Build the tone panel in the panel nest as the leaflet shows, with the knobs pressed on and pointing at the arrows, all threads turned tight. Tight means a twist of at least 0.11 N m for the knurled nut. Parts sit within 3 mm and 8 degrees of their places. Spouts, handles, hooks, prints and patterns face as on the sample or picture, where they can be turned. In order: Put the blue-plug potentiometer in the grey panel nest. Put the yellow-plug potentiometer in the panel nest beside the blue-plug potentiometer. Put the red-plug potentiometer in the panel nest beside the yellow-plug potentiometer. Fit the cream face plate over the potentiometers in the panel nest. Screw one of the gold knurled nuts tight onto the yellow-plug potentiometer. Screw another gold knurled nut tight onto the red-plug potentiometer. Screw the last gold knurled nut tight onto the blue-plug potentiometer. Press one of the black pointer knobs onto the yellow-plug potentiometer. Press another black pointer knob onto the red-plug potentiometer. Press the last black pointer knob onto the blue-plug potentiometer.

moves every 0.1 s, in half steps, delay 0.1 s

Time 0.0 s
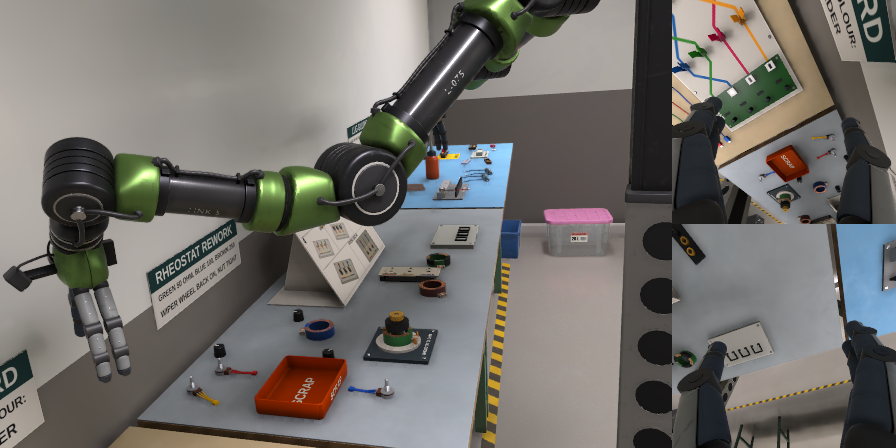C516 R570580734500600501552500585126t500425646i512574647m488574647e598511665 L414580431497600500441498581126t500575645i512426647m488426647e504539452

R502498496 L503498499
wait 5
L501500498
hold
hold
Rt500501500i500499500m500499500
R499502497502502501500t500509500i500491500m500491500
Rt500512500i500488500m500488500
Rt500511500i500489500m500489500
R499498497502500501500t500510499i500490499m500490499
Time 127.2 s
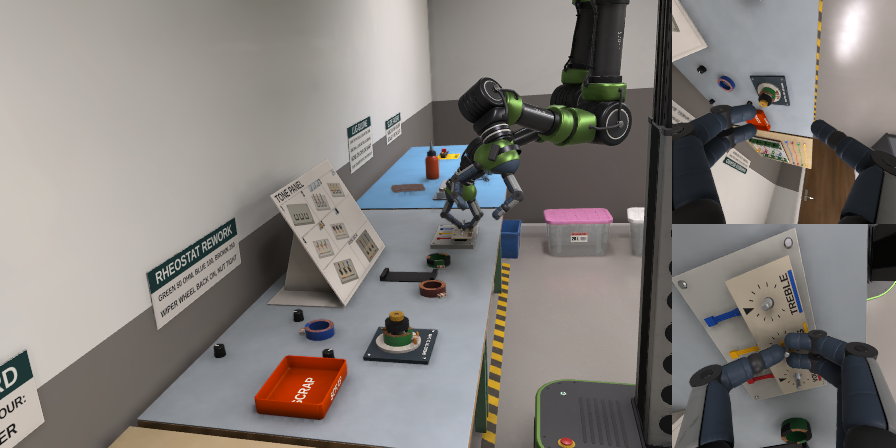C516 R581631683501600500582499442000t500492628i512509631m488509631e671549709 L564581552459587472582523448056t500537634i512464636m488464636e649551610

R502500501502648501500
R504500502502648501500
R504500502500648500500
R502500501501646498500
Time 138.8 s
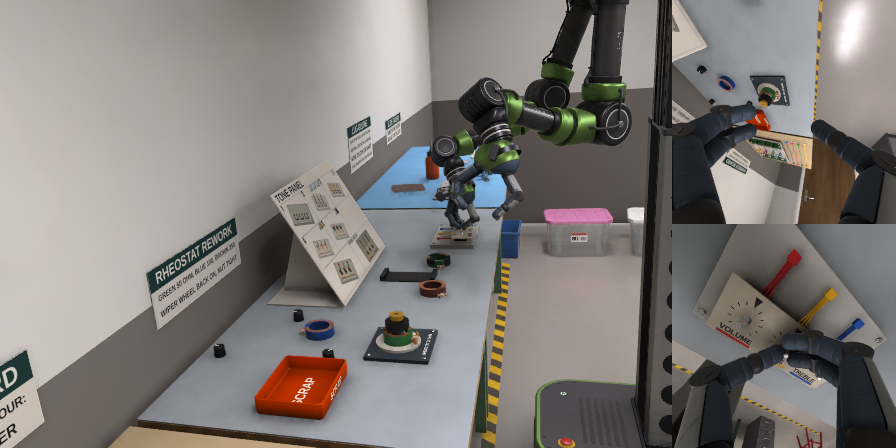C516 R581631683501600502460499592000t500492628i512506630m488510632e654545711 L564581551459587472582523448056t500537634i512464636m488464636e649551610

R502500501498648504500
R501502503498644504500
R501500503498632504500
R501500503498620504500
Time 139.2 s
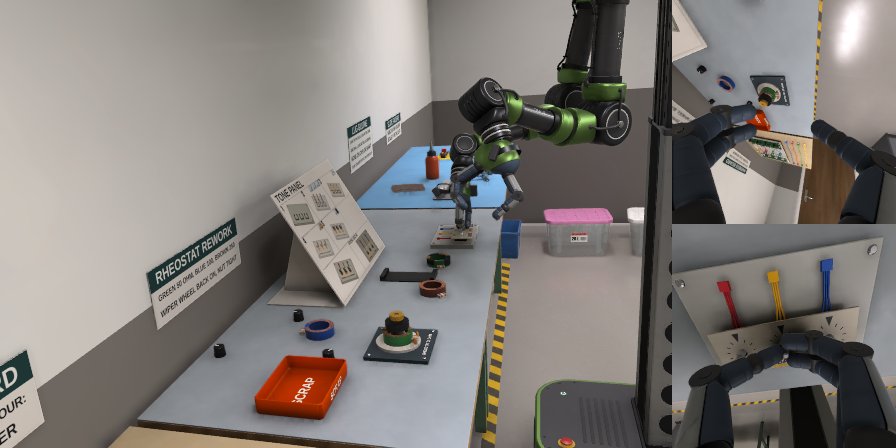C516 R581631683502600501553498585000t500491628i512506630m488509632e672550713 L564581551459587472582523448056t500537634i512464636m488464636e649551610

R501500503500606504500
R499500502500576504500
R499500502500542504500
hold
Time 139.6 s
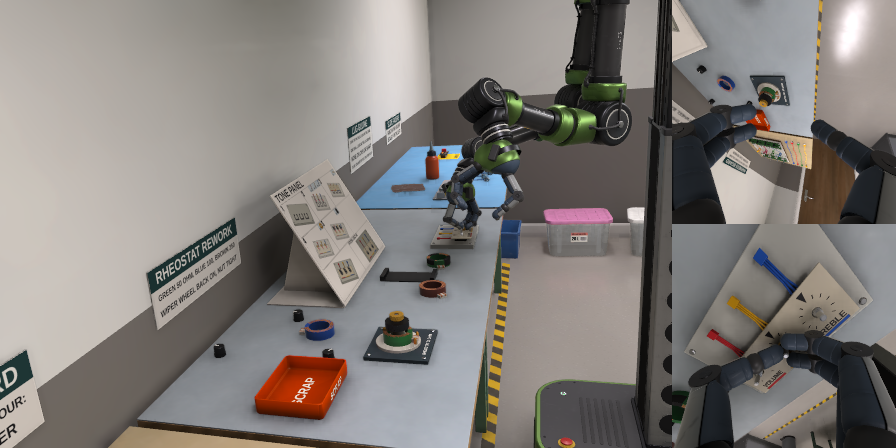C516 R581631683501600500590499543000t500491628i512506630m488509632e676550713 L564581551459587472582523448056t500537634i512464636m488464636e649551610

hold
hold
Rt500503499
R502498501499494502500t500501500i500499500m500498499
R504496502499466502500t500499500i500501500m500501500
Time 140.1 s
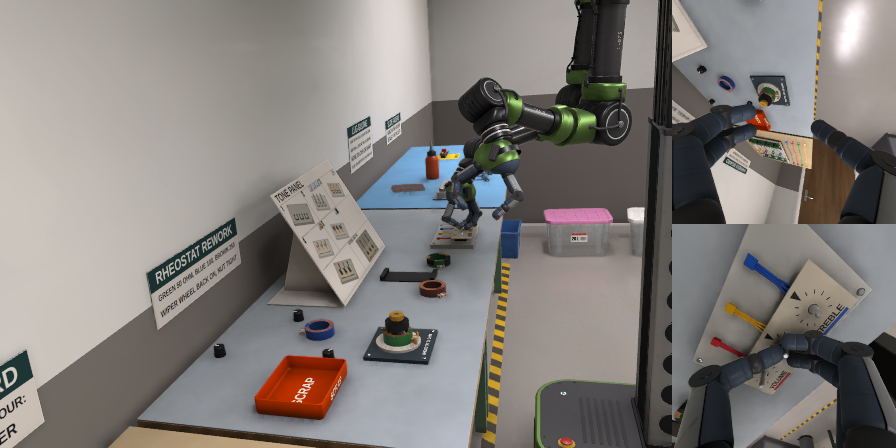C516 R581631683501600500592499539000t500491628i512506630m488509632e676550713 L564581552459587472582523448056t500537634i512464636m488464636e649551610

R502494501499436502500t500498500i500502500m500502500
R502492501500408500500t500496500i500504500m500504500
R500492500499388502500t500496500i500505500m500505500
R501492498499372502500t500496500
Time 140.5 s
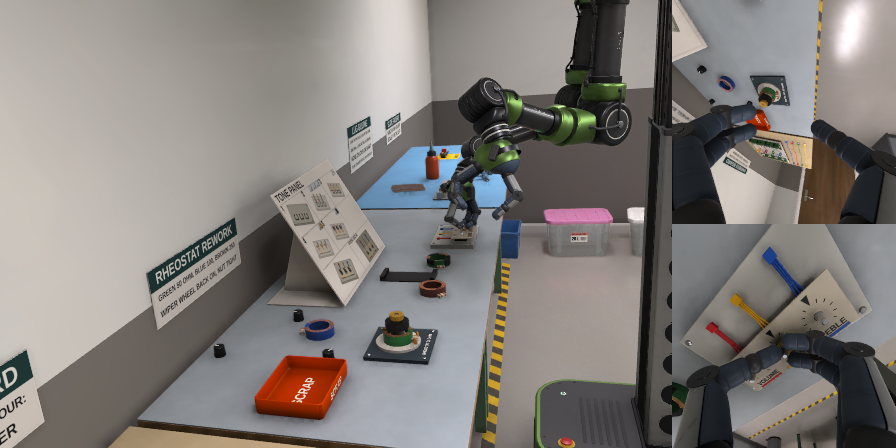C516 R581631683501600501576499564003t500489628i512507630m488511632e675550714 L564581552459587472582523448056t500537634i512464636m488464636e649551610

R501494498497362501500t500498500i500505500
R501496498497356501500m500501499
R500496500498354499500t500499501m500500499
R502498501498352499500
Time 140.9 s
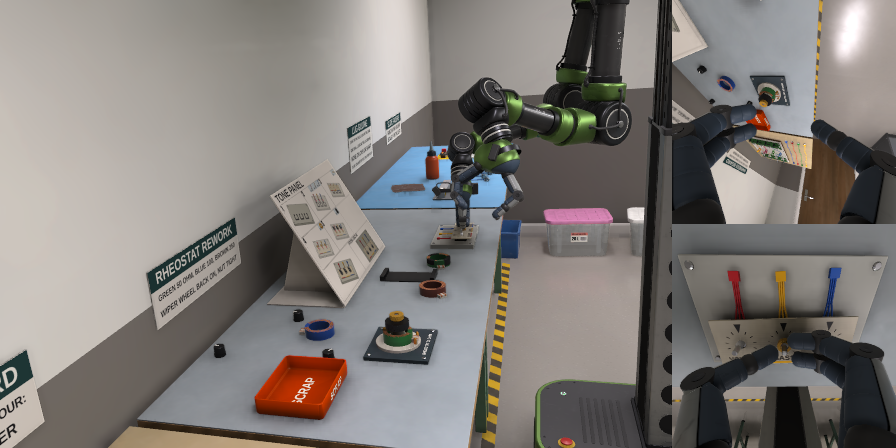C516 R581630683500600501509499600011t500486628i512513630m488515631e664548713 L564581552459587472582523448056t500537634i512464636m488464636e649551610

R503496504501352498500
R504498502501352498500
R504496502501354498500
R504498502501354498500
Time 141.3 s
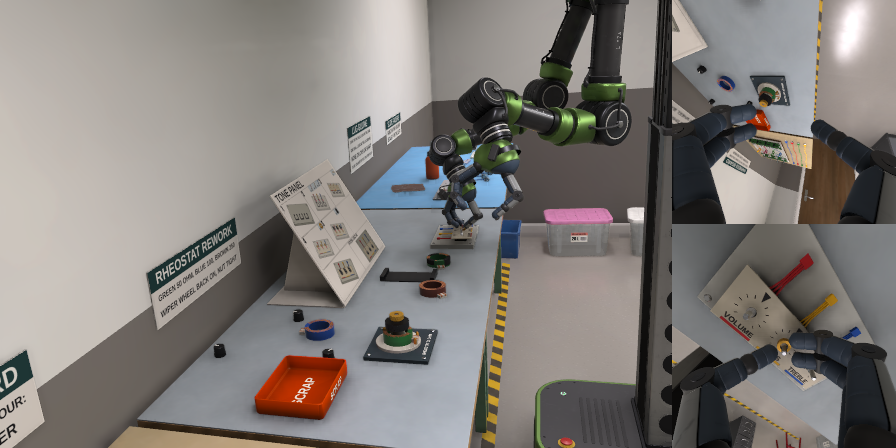C516 R581630683499600500430499571012t500485629i512514630m488514631e649543710 L564581552459587472582523448056t500537634i512464636m488464636e649551610

R505498503501354498500
R504498502501354498500
R503498504501354498500
R503496504501354498500
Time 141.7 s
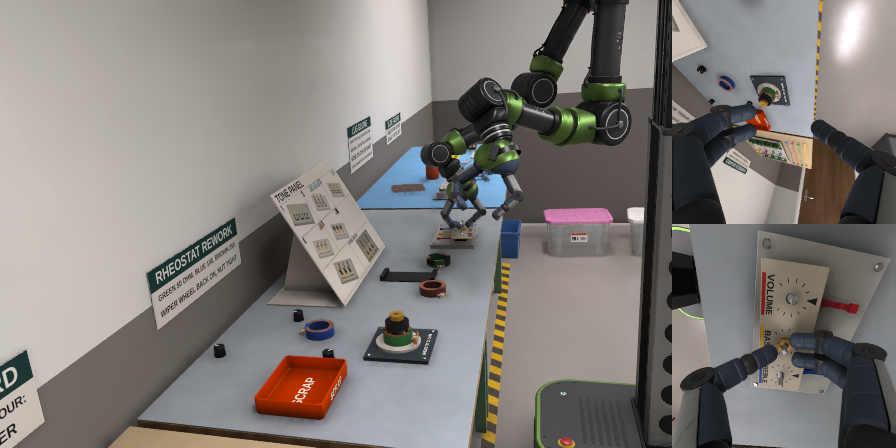C516 R581630684500600500402499483012t500485629i512514630m488514631e639537702 L564581551459587472582523448056t500537634i512464636m488464636e649551610

R501498503500352500500
R502498501500352500500
R504498502502352501500
R504498502502354501500
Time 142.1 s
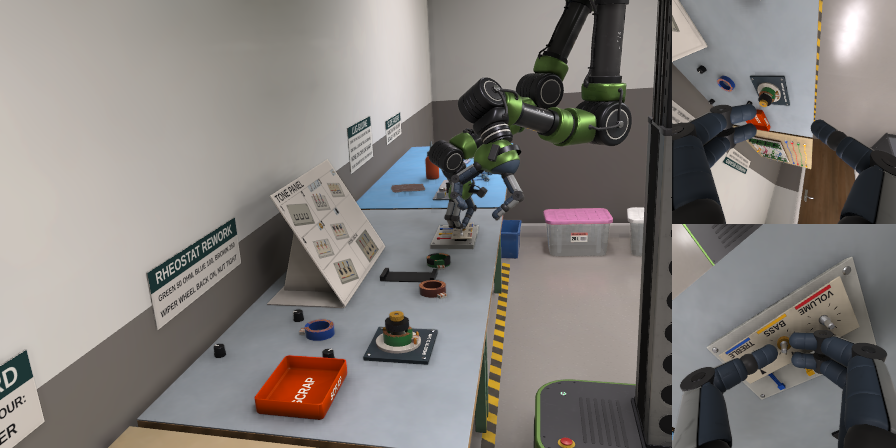C516 R581630684500600499441499419012t500485629i512514630m488514631e644539699 L564581551459587472582523448056t500537634i512464636m488464636e649551610

R503498504502354501500
R501498503502354501500
R502498501502354501500
R502500501499354502500
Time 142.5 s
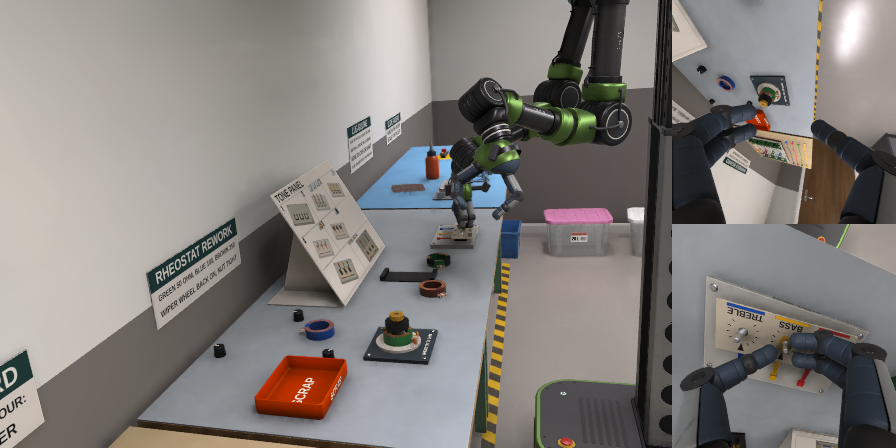C516 R581630684501600500523499403012t500485629i512514630m488514631e658545703 L564581551459587472582523448056t500537634i512464636m488464636e649551610

R502502501499354502500
R502502501499356502500
R503502499499368502500
R500504500498384504500
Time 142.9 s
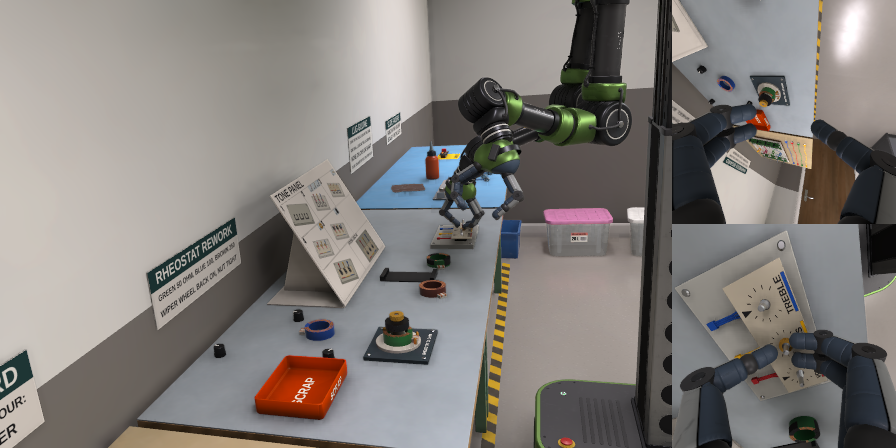C516 R581630684502600501589499454012t500485629i512514630m488514631e671549709 L564581552459587472582523448056t500537634i512464636m488464636e649551610

R500504500496402503500
R499504502498436504500
R501504503499466502500
hold
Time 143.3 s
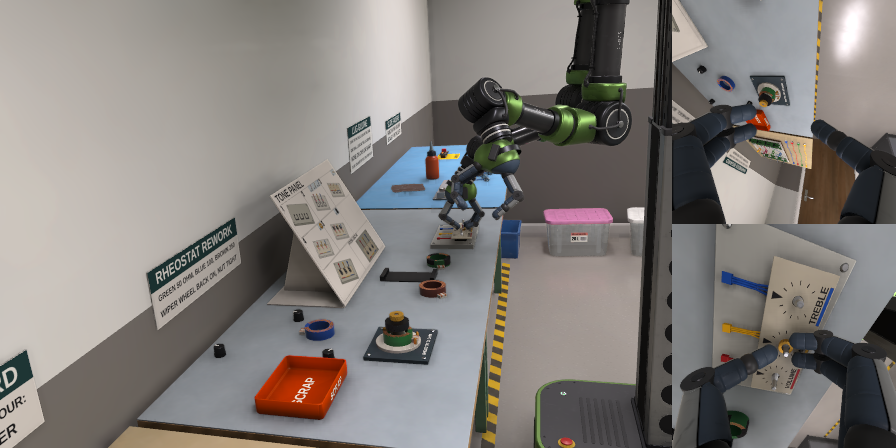C516 R581631683501600500599499513012t500485629i512514630m488514631e676550713 L564581552459587472582523448056t500537634i512464636m488464636e649551610

hold
hold
Rt500501500m500499500
Rt500505500i500496500m500495500
hold
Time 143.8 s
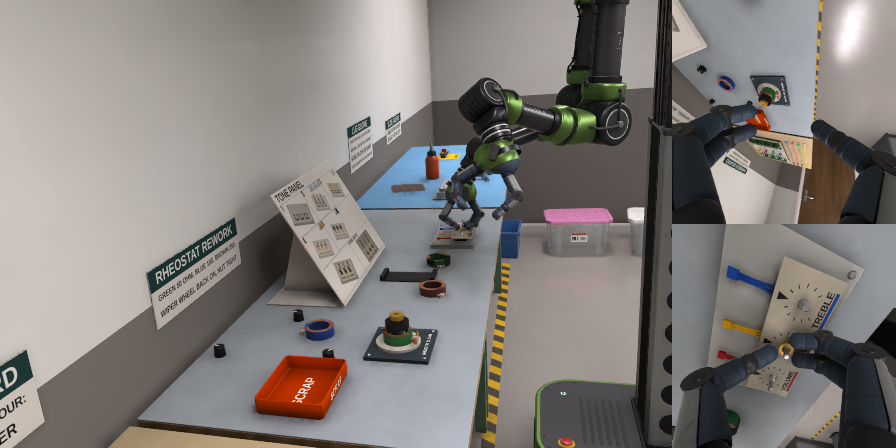C516 R581632684500600500598500518011t500486629i512514630m488514631e676550713 L564581552459587472582523448056t500537634i512464636m488464636e649551610

Rt500505500i500496500m500495500
Rt500499500i500496500m500499499
Rt500499500i500496500m500500499
Ri500496500
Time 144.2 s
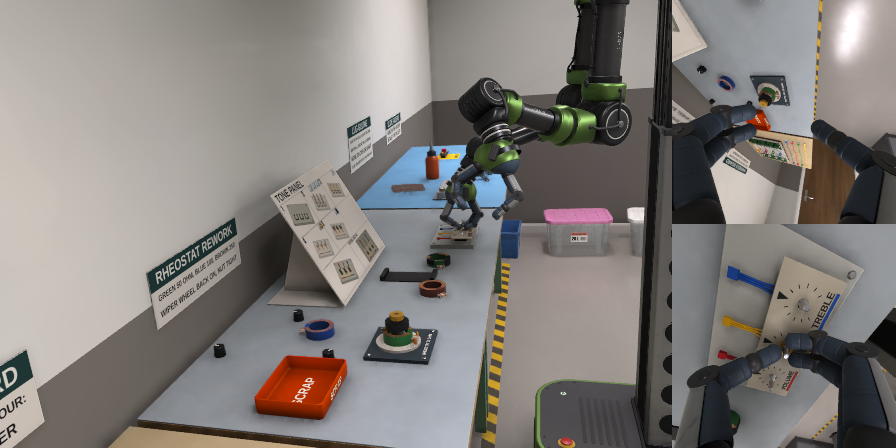C516 R581632684500600500598500518004t500488630i512508630m488511631e676550713 L564581552459587472582523448056t500537634i512464636m488464636e649551610

Rt500501499i500501500m500499499
Rt500503498i500500499m500497499
hold
Rt500502499
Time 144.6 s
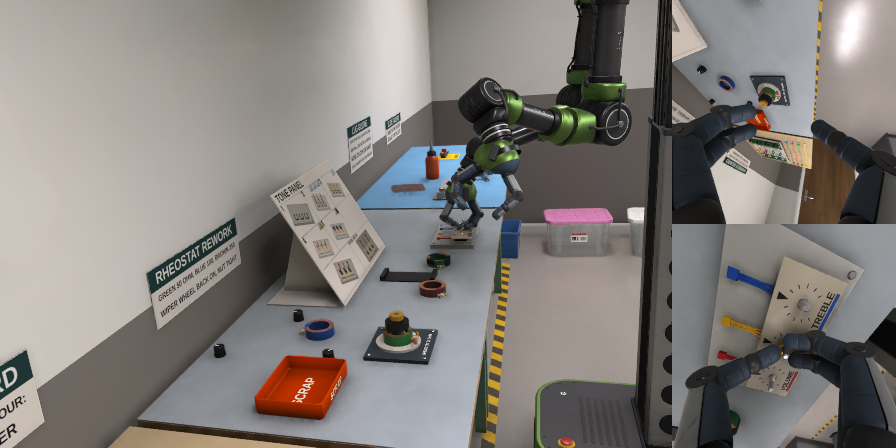C516 R581632684500600500598500518003t500489629i512507630m488511631e676550713 L564581552459587472582523448056t500537634i512464636m488464636e649551610

Rt500501500
hold
Rt500501500
hold
R502500501500522500500
R504500502500554500500
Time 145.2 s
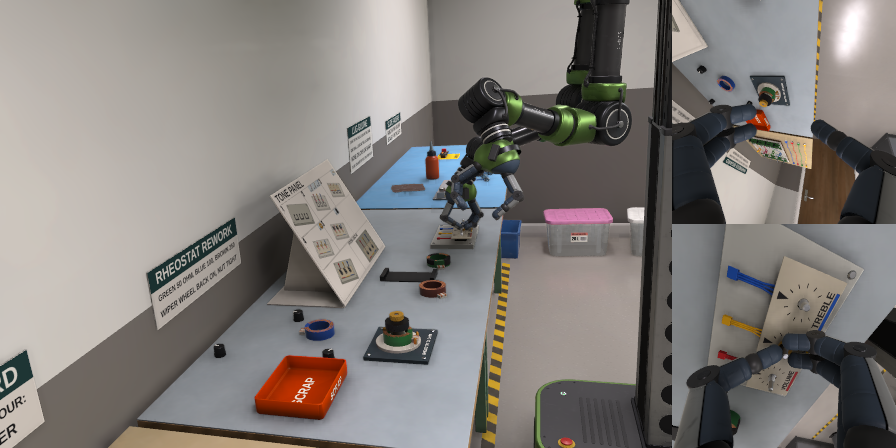C516 R581632684500600500598500518002t500490628i512507629m488511631e676550713 L564581552459587472582523448056t500537634i512464636m488464636e649551610

R504500502500582500500
R504500502500606500500t500502499
R501500503500626500500i500499500
R501500503502640501500
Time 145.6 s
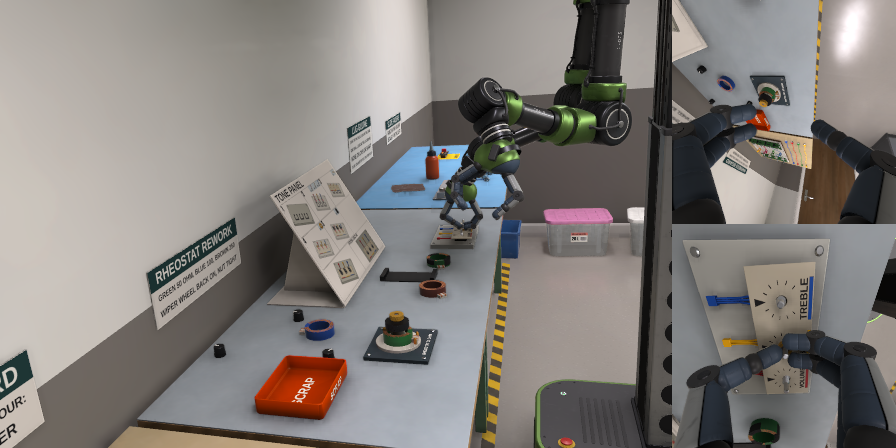C516 R581632684501600500595499470002t500490628i512507629m488510631e674550711 L564581551459587472582523448056t500537634i512464636m488464636e649551610

R501500503502646501500
R502500501502648501500t500502499m500497498
R502500501502648501500i500499500m500496498
R504500502502646501500t500503499i500499499
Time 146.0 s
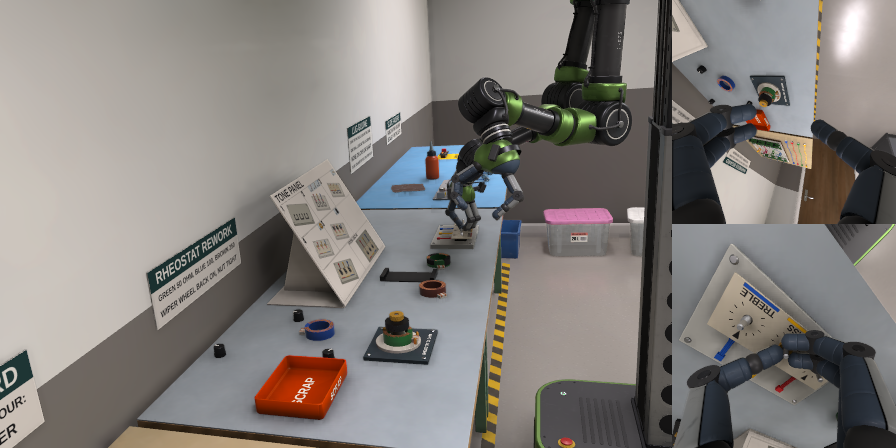C516 R581632684500600499530499405001t500491628i512506629m488511631e659546703 L564581551459587472582523448056t500537634i512464636m488464636e649551610

R504500502501646498500i500498499m500495498
R504500502501646498500t500503499
R504500500499648497500t500503499
R504500500498648499500
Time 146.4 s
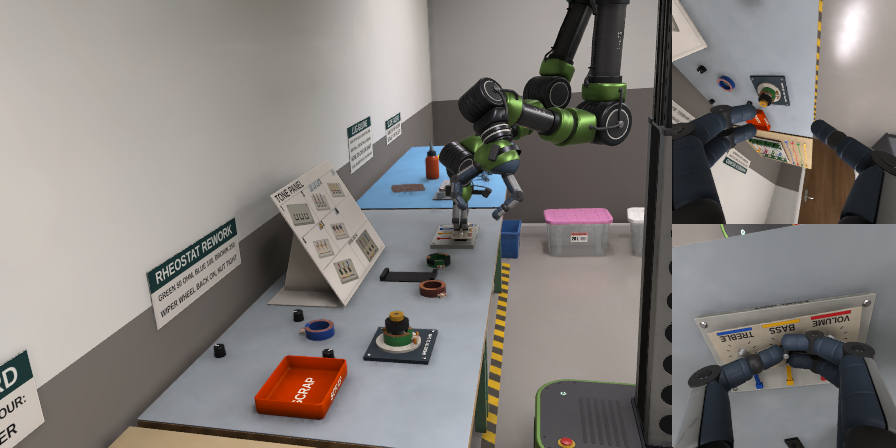C516 R581632684499600501447500415000t500492627i512506629m488511631e645539699 L564581551459587472582523448056t500537634i512464636m488464636e649551610

R504500500498648499500
R504500500498648499500
R504500500498648499500
R503500499497648501500
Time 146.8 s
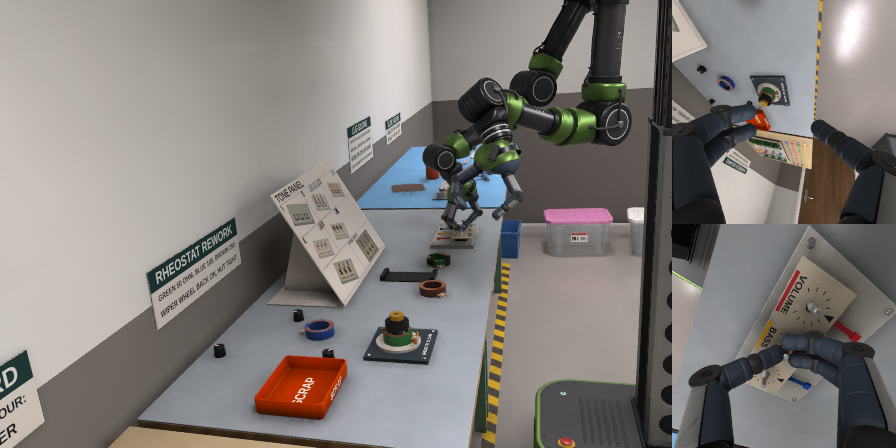C516 R581632684499600501403500475000t500492627i512506629m488511631e638536701 L564581551459587472582523448056t500537634i512464636m488464636e649551610

R503500499497648501500
R503500499497648501500
R502500501496648500500
R502500501496648503500
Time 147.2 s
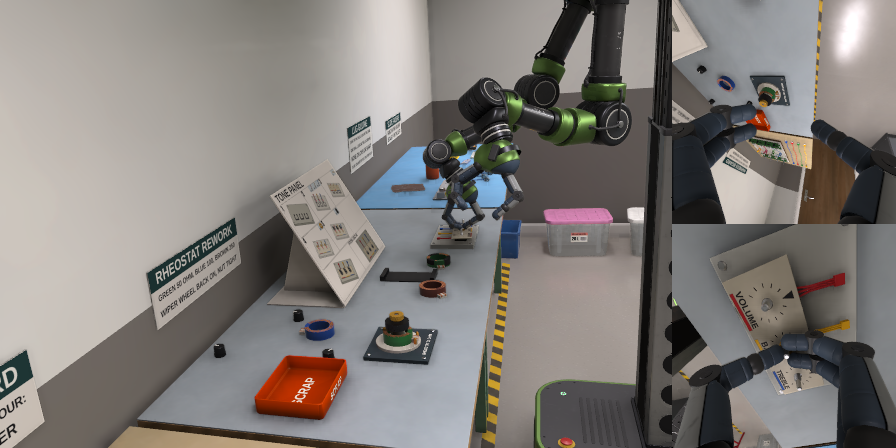C516 R581632683500600502418499557000t500492627i512506629m488510631e643540707 L564581551459587472582523448056t500537634i512464636m488464636e649551610

R502500501496650503500
R502500501498650504500
R502500501496650503500
R503500504498648504500
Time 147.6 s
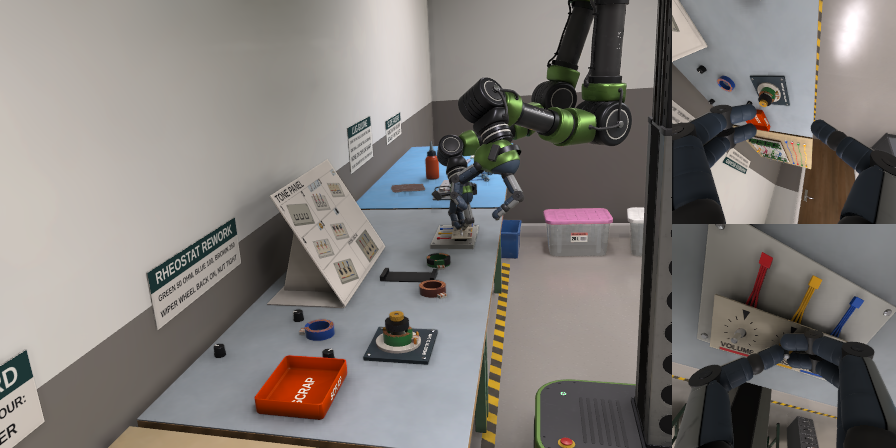C516 R581632683501600502490498599000t500492627i512506629m488510631e657546712 L564581551459587472582523448056t500537634i512464636m488464636e649551610

R503500504498644504500
R503500504498634504500
R501500503498622504500
R501500503500610504500
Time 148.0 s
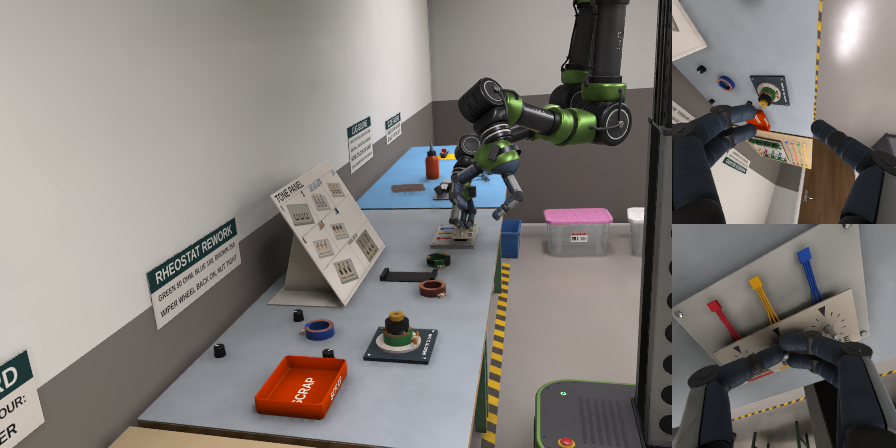C516 R581632683502600501572498569000t500491628i512504629m488510631e673550713 L564582551459587472582523448056t500537634i512464636m488464636e649551610

R501500503499580506500
R501500503499546506500m500497498
Rt500504499i500499500m500498499
R501500503
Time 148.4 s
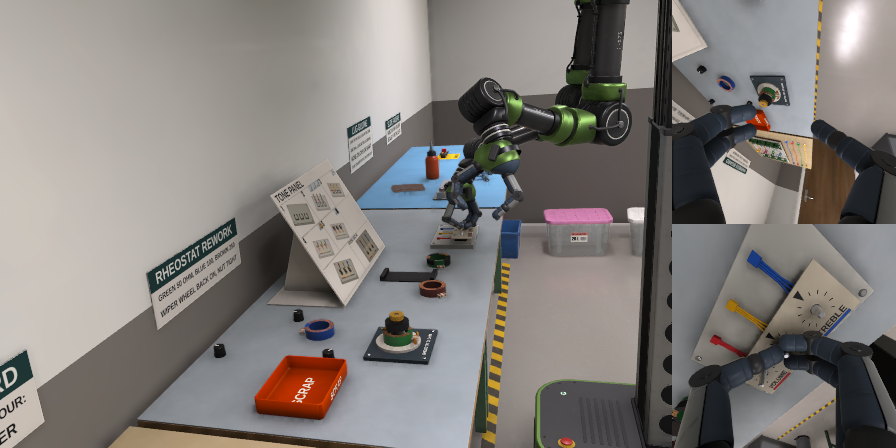C516 R581632683501600500592499540000t500492627i512504628m488506629e676550713 L564581551459587472582523448056t500537634i512464636m488464636e649551610

hold
Ri500499500m500499500
Rt500502499i500501500m500500501
R504498504t500497500i500505501m500504501
R504496504500476500500t500493502i500509502m500508502
R504494504500444500500t500492502i500509502m500509502
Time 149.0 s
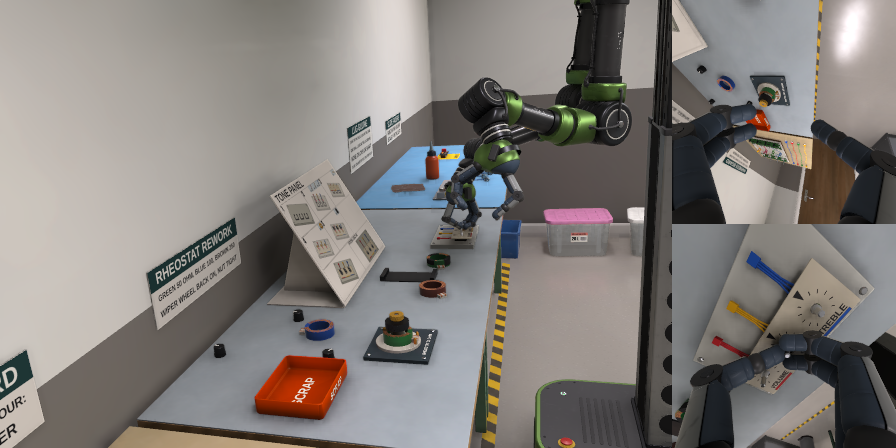C516 R581632683500600500592500539000t500492628i512505628m488506629e676550713 L564581551459587472582523448056t500537634i512464636m488464636e649551610

R502492501500414500500t500493502i500508502m500508502
R500492500499392502500t500497501m500504501
R499492497497378501500t500499500i500502500m500501500
R499492497497368501500
